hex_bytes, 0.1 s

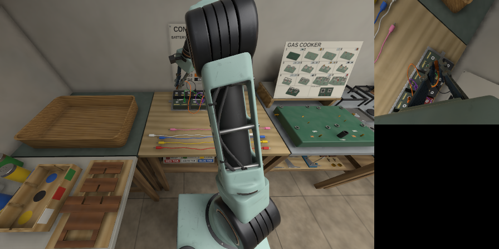R -47 386 623, -30 94 18, -71 -35 61, 13. Base. Camera 565, 0 76 65, 100 0 0

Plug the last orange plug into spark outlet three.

74981680382679173EFFF800800800
